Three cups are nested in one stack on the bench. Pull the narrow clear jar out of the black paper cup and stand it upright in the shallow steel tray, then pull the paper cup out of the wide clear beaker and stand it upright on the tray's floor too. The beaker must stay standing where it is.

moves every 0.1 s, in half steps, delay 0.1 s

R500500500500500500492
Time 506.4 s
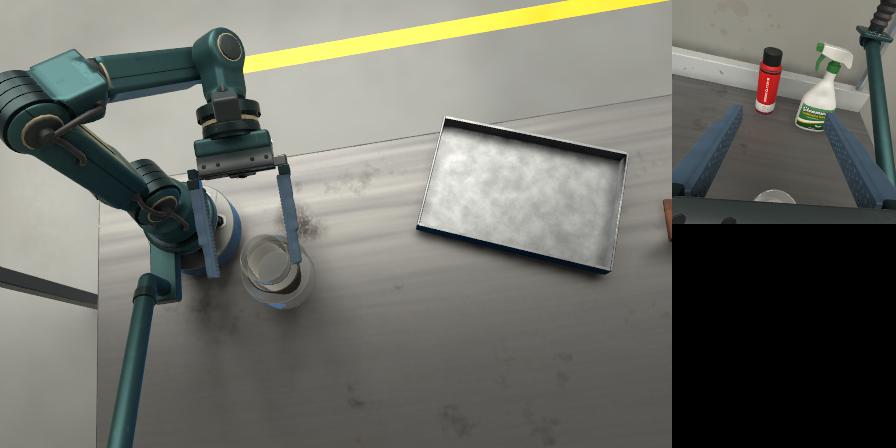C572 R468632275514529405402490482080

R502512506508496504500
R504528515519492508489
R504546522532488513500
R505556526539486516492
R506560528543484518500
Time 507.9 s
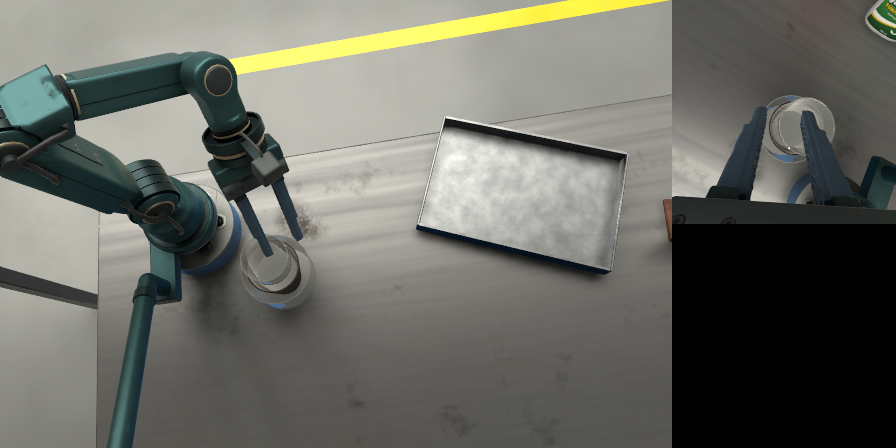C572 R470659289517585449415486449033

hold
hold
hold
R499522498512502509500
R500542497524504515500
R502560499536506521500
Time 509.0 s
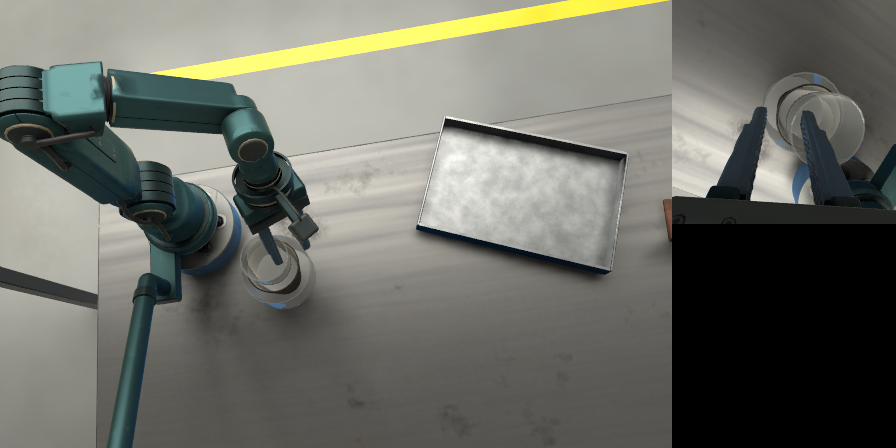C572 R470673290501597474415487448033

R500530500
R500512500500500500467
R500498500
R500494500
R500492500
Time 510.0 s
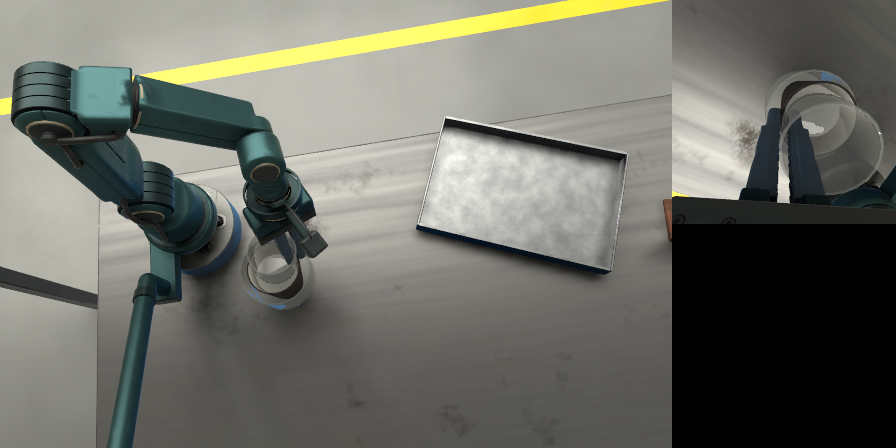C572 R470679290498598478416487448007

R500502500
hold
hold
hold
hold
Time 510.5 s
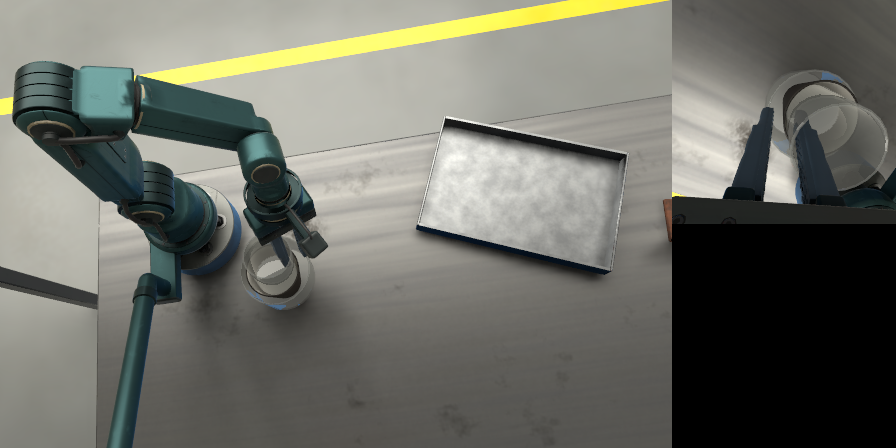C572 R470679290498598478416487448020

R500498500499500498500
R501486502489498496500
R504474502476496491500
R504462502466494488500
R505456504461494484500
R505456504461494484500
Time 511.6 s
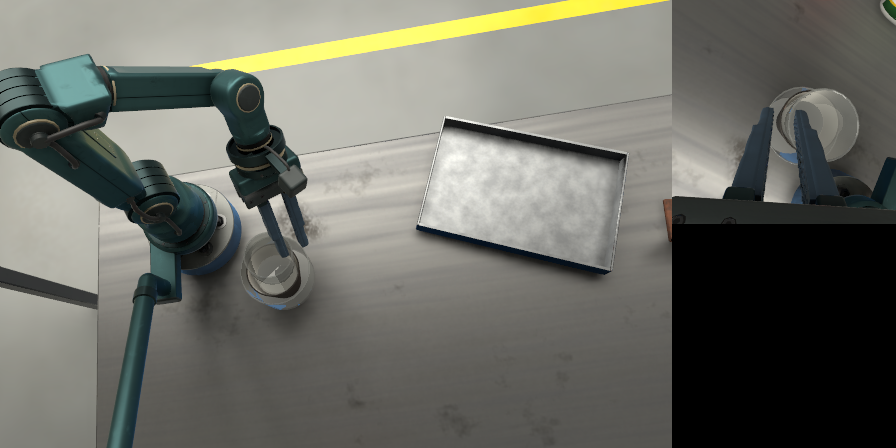C572 R472669290512585449416481449020

hold
R498500501500500500480
hold
hold
R500500500
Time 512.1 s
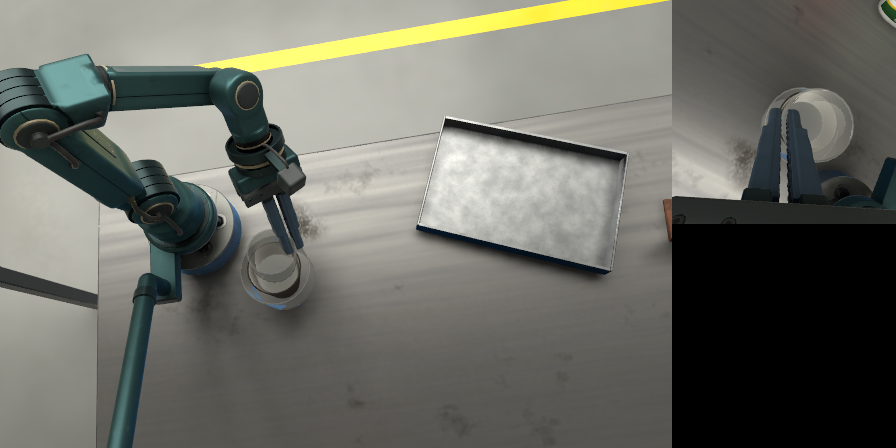C572 R472669290512585449416481449005

R500498500
R500486500
R500474500
R500474500
hold
R500492500
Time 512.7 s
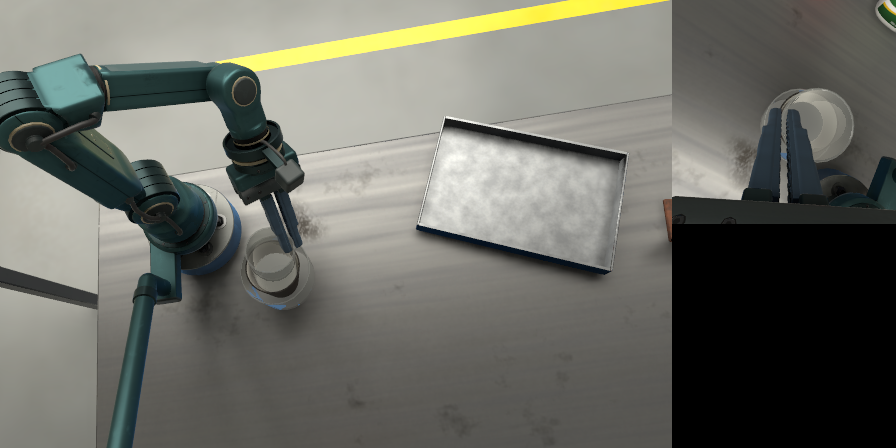C572 R472666290512585449416481449005

hold
hold
hold
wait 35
R500516500
R500528500
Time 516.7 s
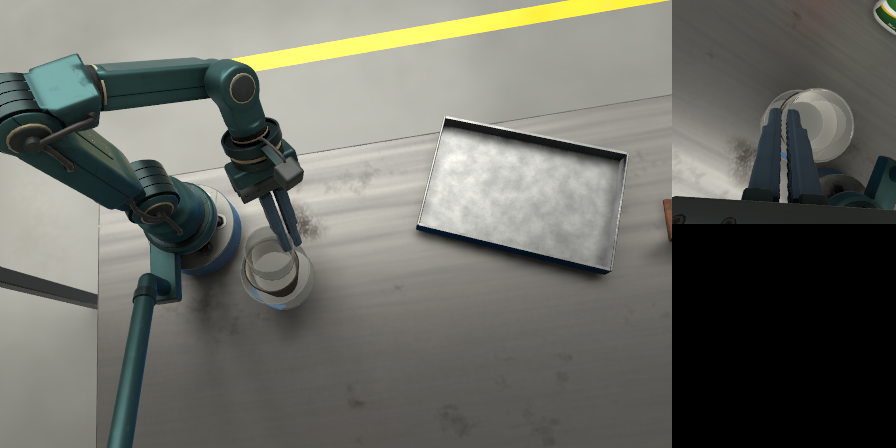C572 R472665290512585449416481449005

R500530500
R500518500500500500525
hold
hold
hold
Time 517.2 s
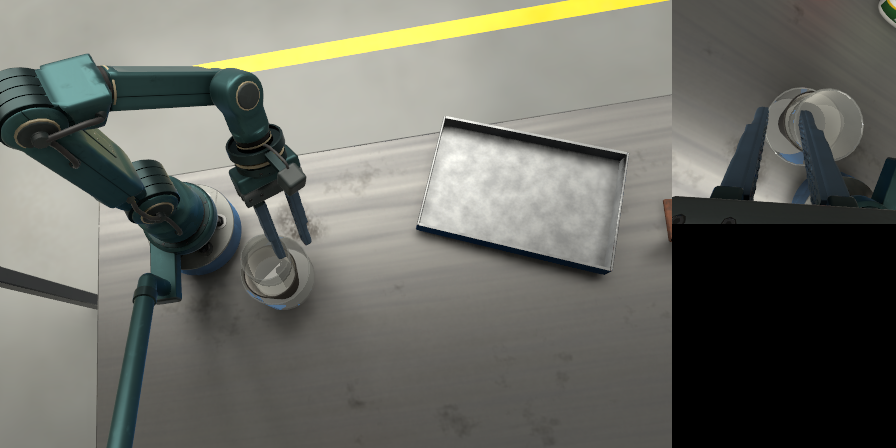C572 R472669290512585449416481449030

R500498500501502502500
R498490501503514500500
R497480500506528501500
R498474494507540500500
R500474490507544500503
R501476484507546500500
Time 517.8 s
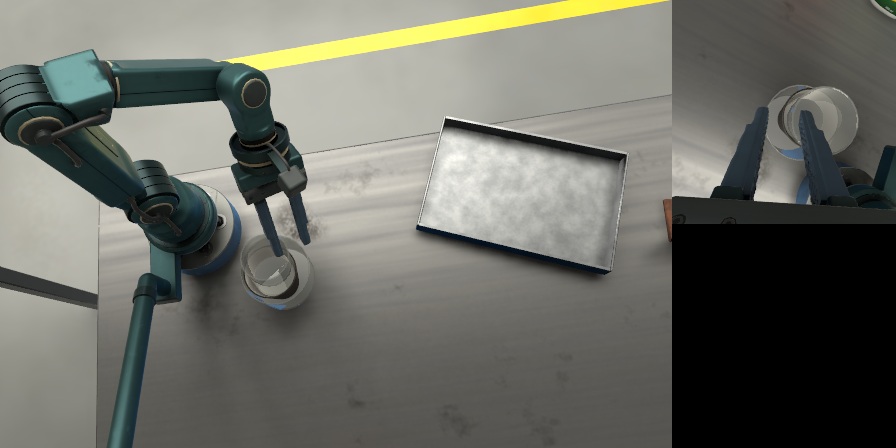C572 R471666290506586450411482459030

R503480480509546498500
R503482478509548498500
R502484476507546500500
R502488479506546498500
R498492481506546498500
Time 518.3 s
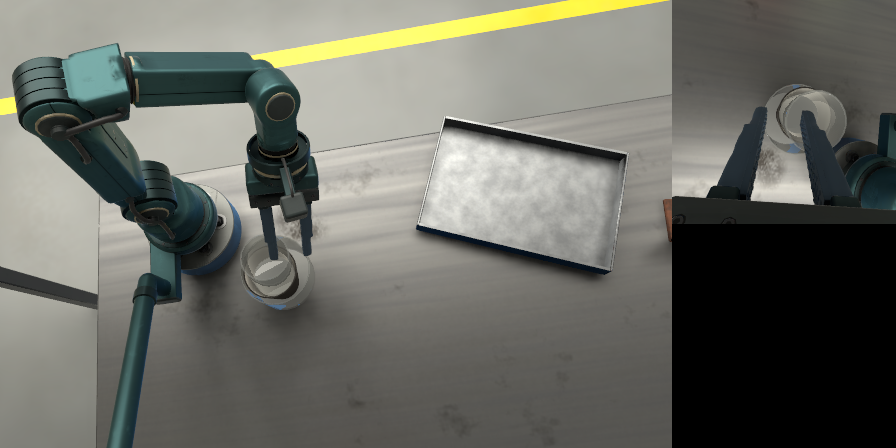C572 R472662286491589456402484488033

R496496485506546495500
R495496486506546495500
R493498488506546495500
R493498488506548495500
R493498488506548495500
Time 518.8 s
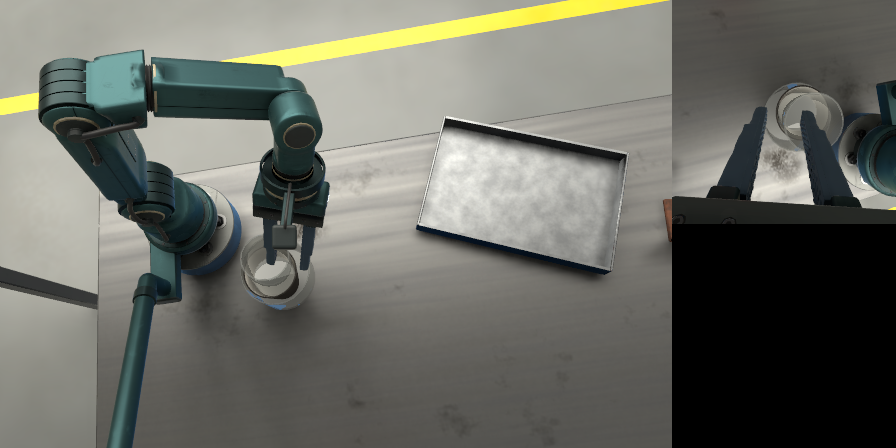C572 R471661283480591465403486519033

R493498488506544495500
R496498491505532496500
hold
hold
hold
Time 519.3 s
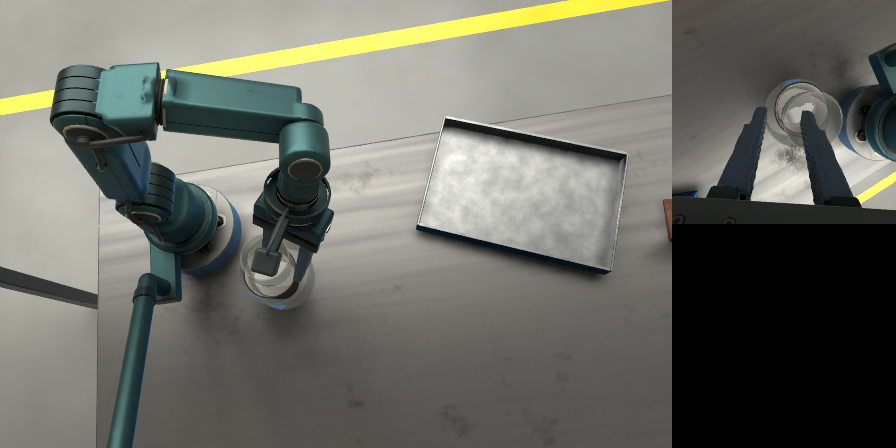C572 R470661281474593475411487544033

hold
R498518497506502498500
R495538494515502494500
R492562489522504489500
R492576486526504485500
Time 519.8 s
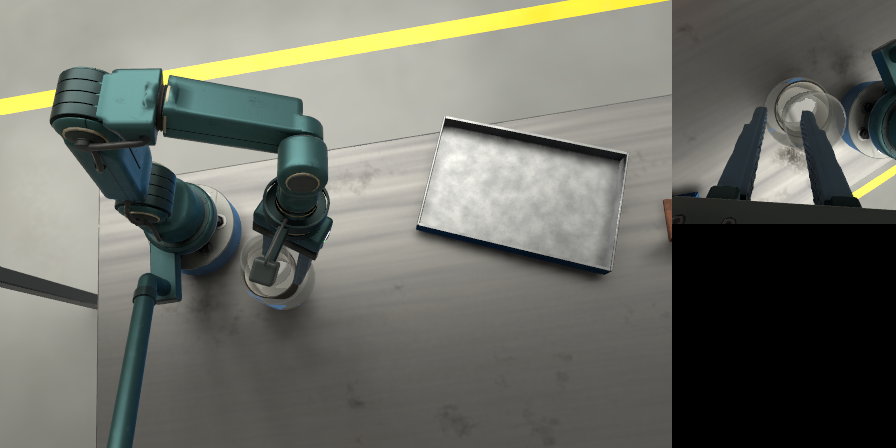C572 R470664281476595479411487545033

R493576488522502489500
R495568494
R498554497
R500540500
hold
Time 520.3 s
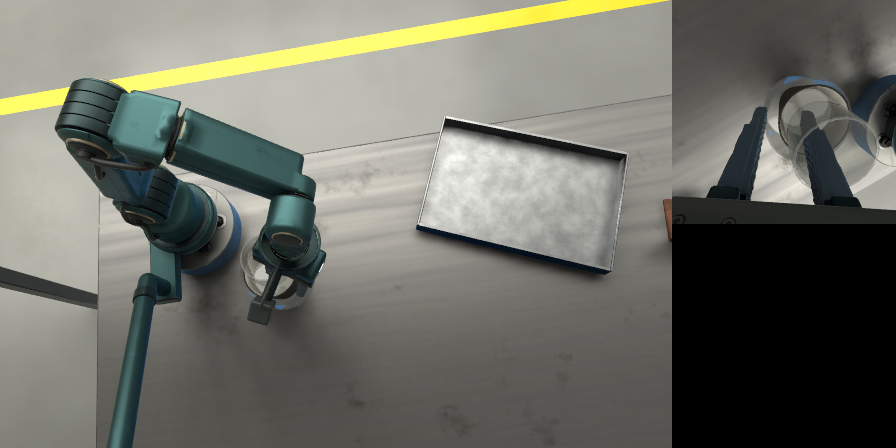C572 R468678279481598491411487544033

R500508500499500498467
R500498500
R500494500
R500494500
R500494500
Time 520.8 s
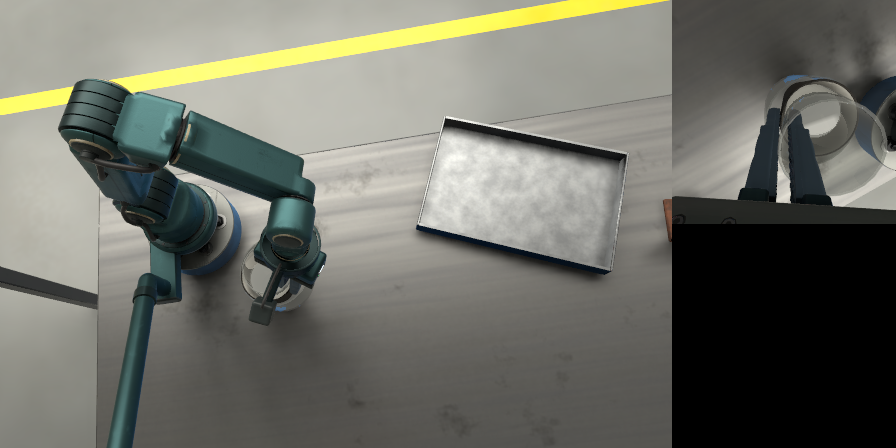C572 R468679279481598490411488544008

R500498500
R500502500501500502512
hold
hold
hold
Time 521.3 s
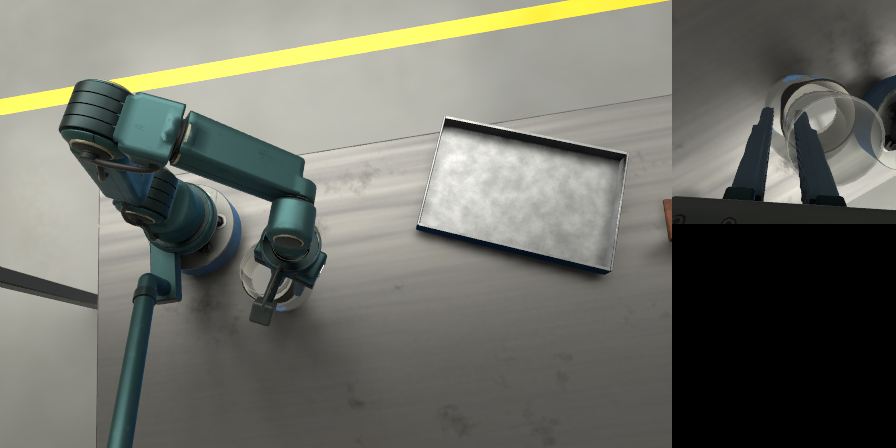C572 R468679279481598490411487544020

R500498500498500501500
R502488499489498508500
R503474498479496516500
R506462498471494521500
R506456498466494525500
R506456498466494525500
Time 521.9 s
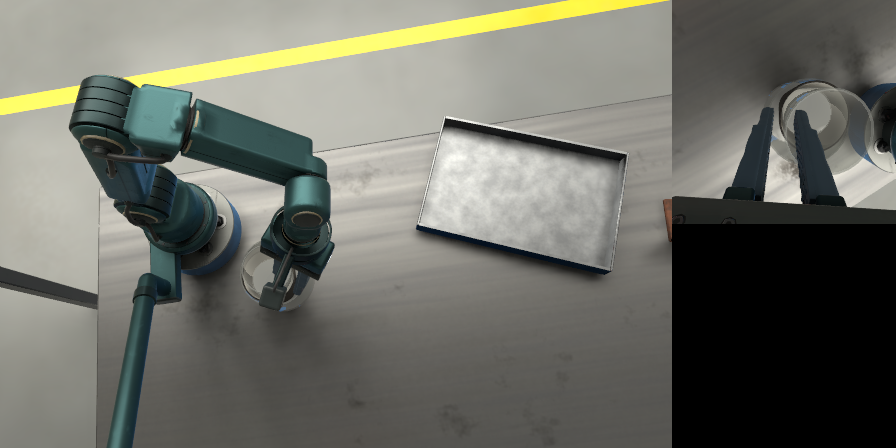C572 R469675279473594480412484544020

R506458498467494522500
R505470496476496515500
hold
R502494499
hold
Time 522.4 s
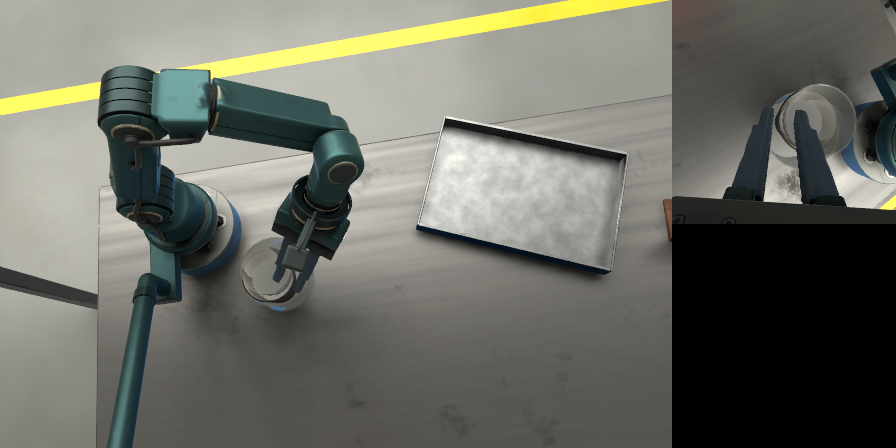C572 R470669278463585463412481544020

hold
R500500500500500500480
hold
hold
hold
R500498500
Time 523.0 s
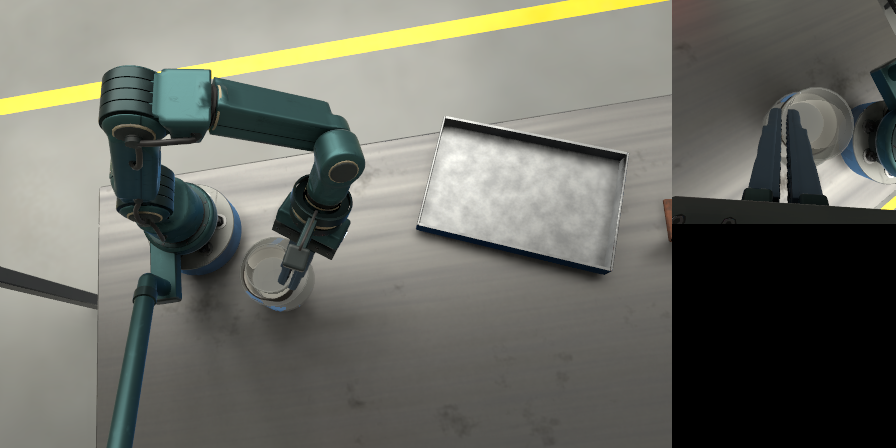C572 R470669278463585463412481544004

R498486501501500502500
R498474501
R500474500
hold
hold
hold
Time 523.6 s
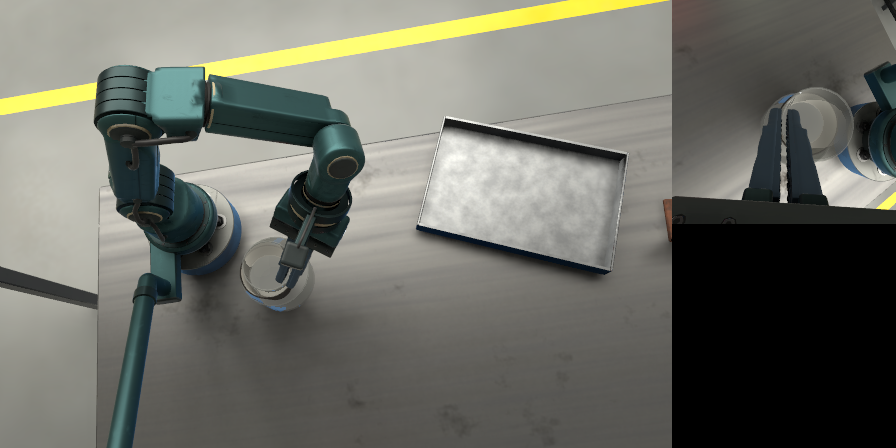C572 R470665278463585463412481544004

hold
hold
hold
hold
hold
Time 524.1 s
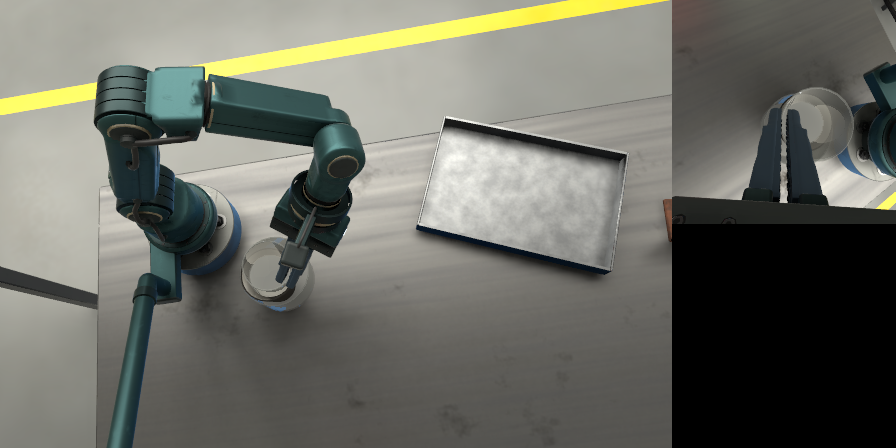C572 R470665278463585463412481544004

hold
R500474500
R501450502500498500500
R512434506500492500500
R526440511502484499500
R546458518502470499500
R564480525502460496500
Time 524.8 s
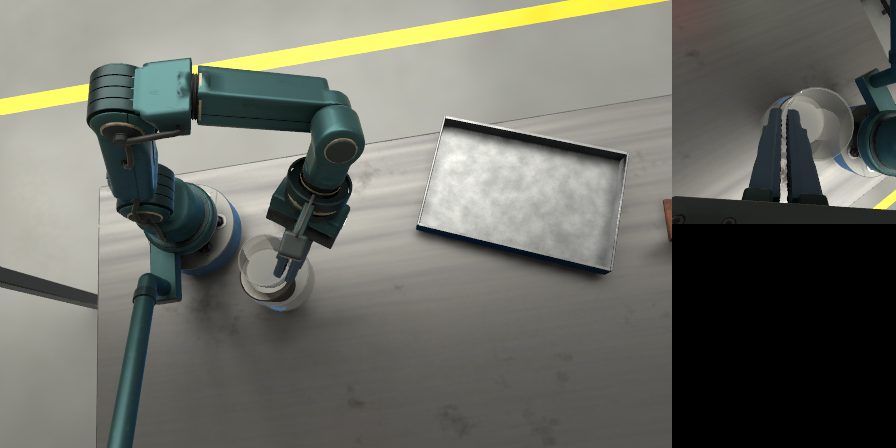C572 R471657279464585462411481541004

R575494531502452496500
R581500535504450495500
R582502534504450495500
R582502534504450495500
R583504535504448495500
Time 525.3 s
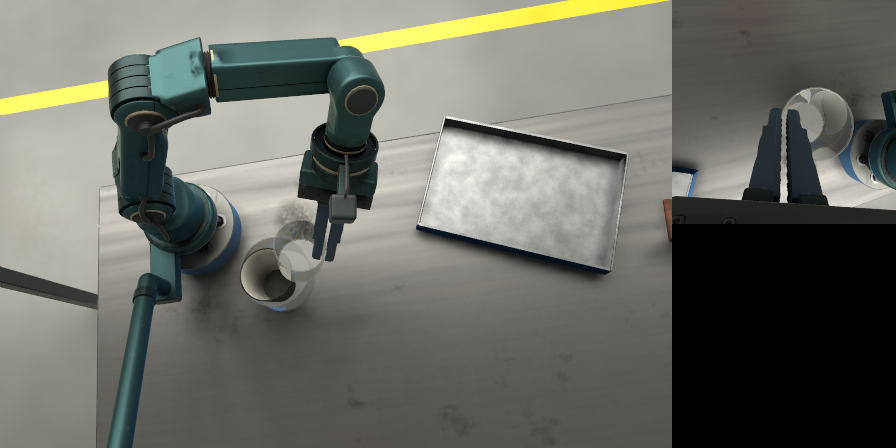C572 R486654285479587455402483512004

R583504535504448495500
R582504536504448495500
R582504536504450495500
R582506536504448495500
R583510538504448495500
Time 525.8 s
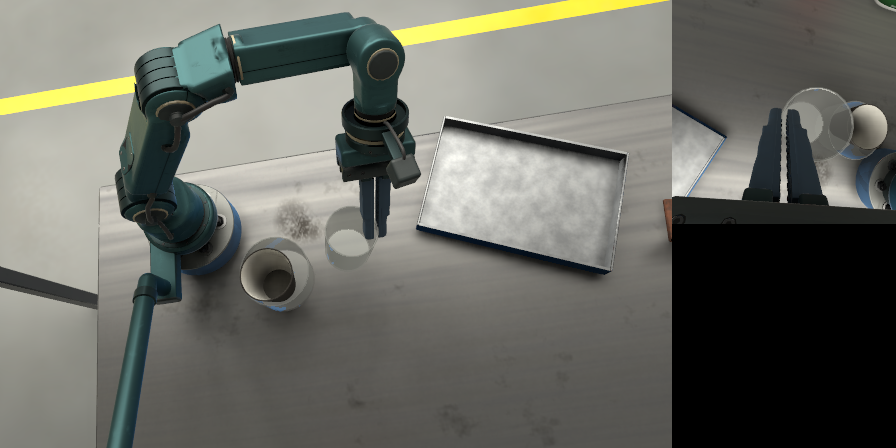C572 R502655292498588453404486477004

R582512536504448495500
R580514537504450495500
R580518537502450496500
R579520539502448496500
R579522539504448495500
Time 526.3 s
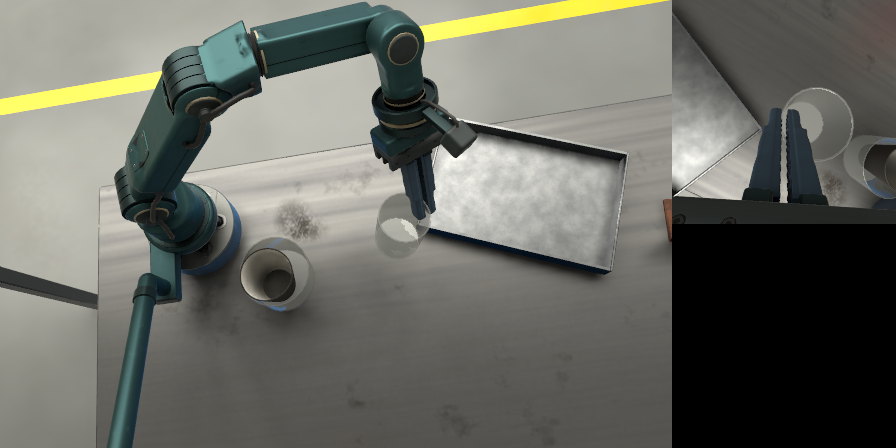C572 R518657299517589457417489445004

R579524539504448495500
R579524539504450495500
R579524539504450495500
R577524540504448495500
R577524540504448495500
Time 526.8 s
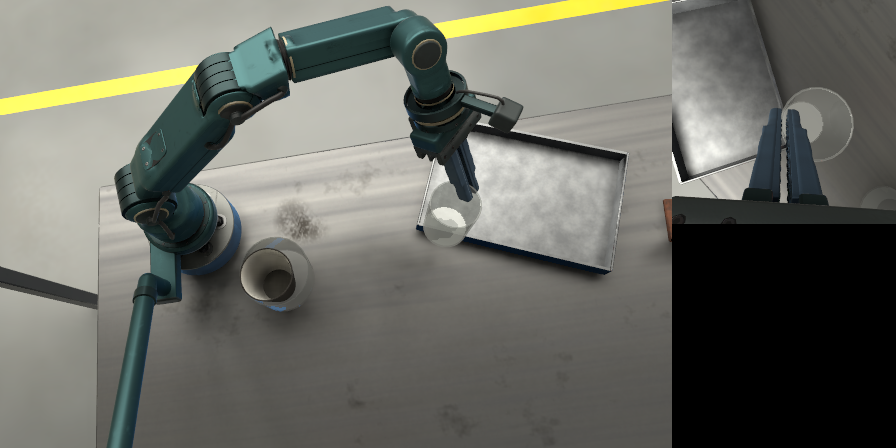C572 R534662307533589468442492419004

R575526541504448495500
R570528537504450495500
R559534533504454495500
R550536527502460496500
R538546521500470497500
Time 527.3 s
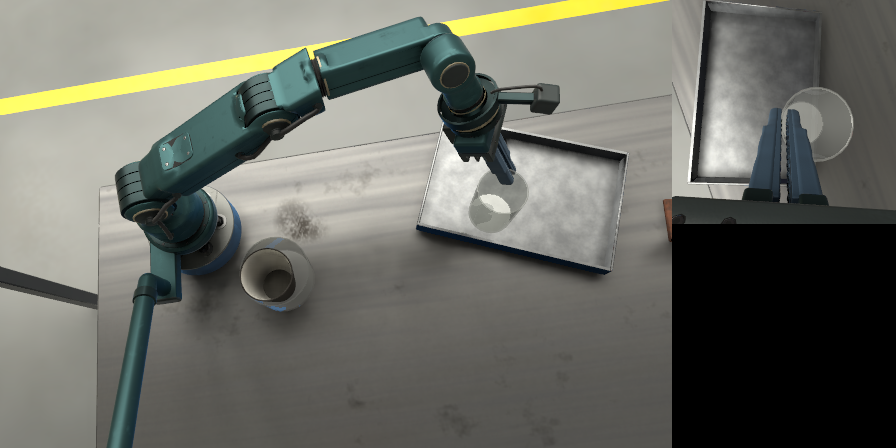C572 R548668314544588484473496404004

R529558516
R520568510
R512562506
R505550504
R501528502502500499500
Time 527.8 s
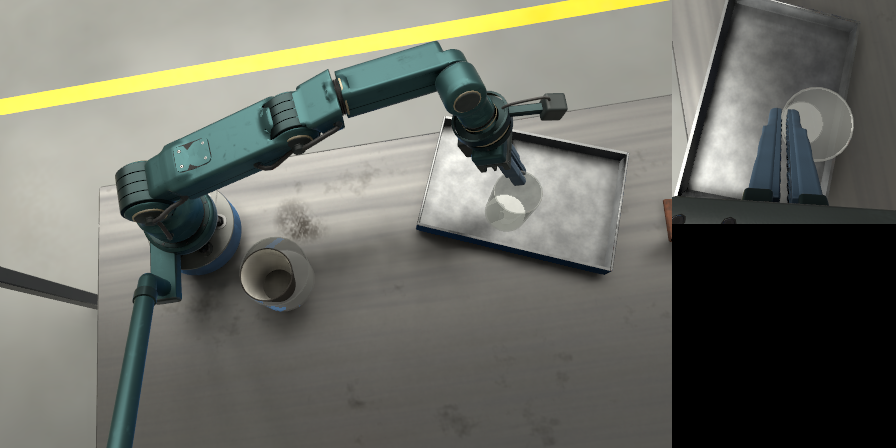C572 R554679317546588490486496401004

R500514500502500499520
hold
hold
hold
hold
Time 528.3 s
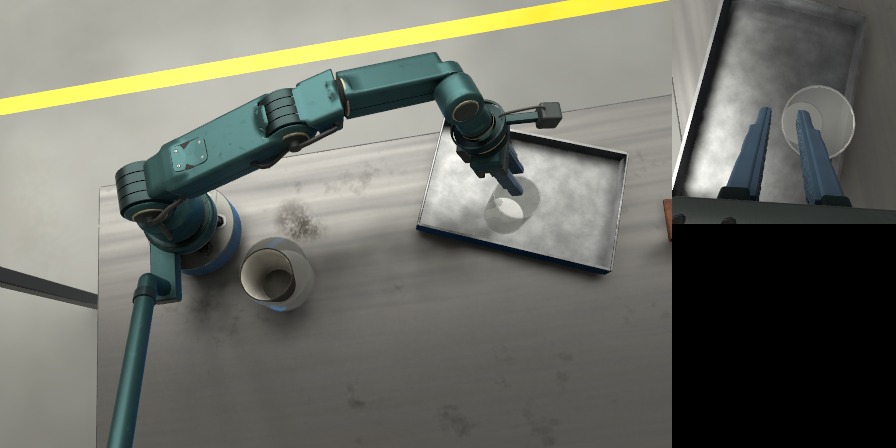C572 R554683318547588491486497401024

hold
R494476502
R486454501500504500500
R469434498500516503500
R453432490500530503500
R441450481498536504500
R434472475498536504500
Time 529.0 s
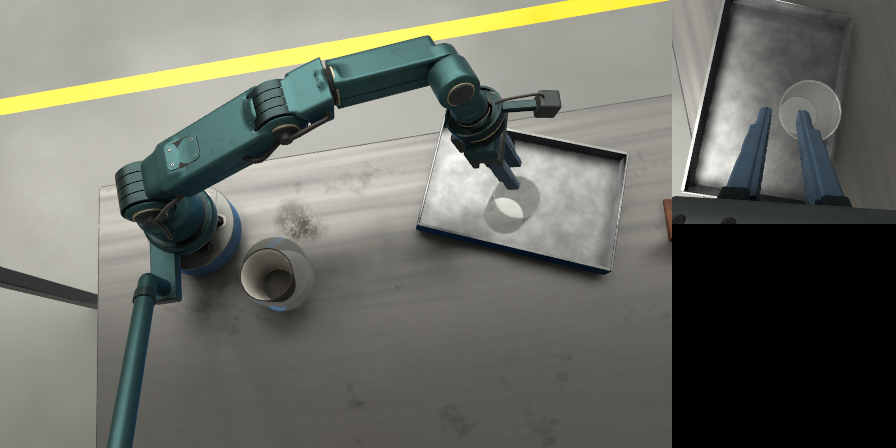C572 R551674317546588488479497402024

R429490471498532504500
R417500465498536504500
R403502457498540504500
R393504453498544504500
R386504450499546506497
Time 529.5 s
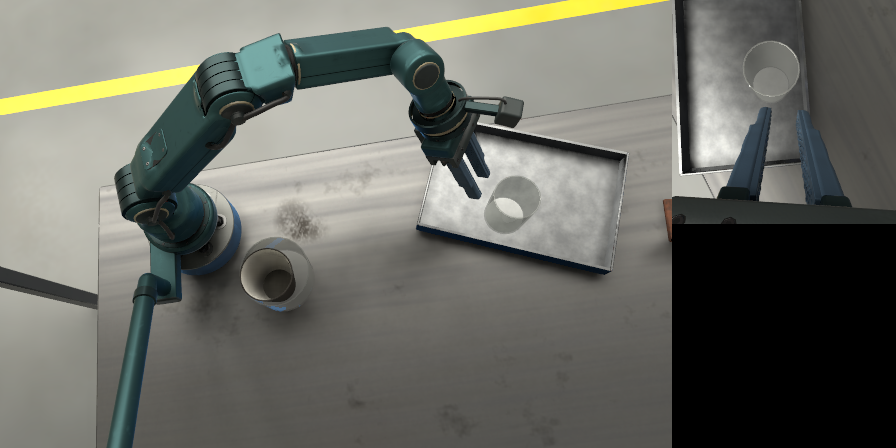C572 R536671311539589476455495411024

R383506450499548506500
R382506448499550506500
R380504450498550507500
R381504451498550507500
R381504451498548507500
